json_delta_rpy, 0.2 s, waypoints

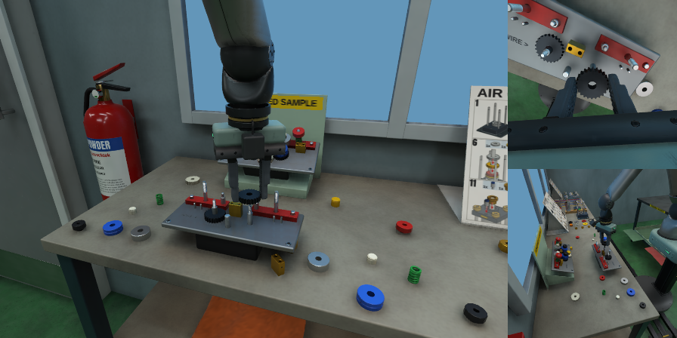R 503 6 114, -1 0 -100, 49 -87 -1, 39. Base. Camera 92 -137 345, 87 29 -39, 31 -95 -1

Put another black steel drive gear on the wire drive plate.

{"arm": {"position": {"x": 1.1, "y": -1.0, "z": -10.0}, "grip": 0.32}, "base": {"forward": 0.0, "left": -0.1, "turn_left": 0.0}}
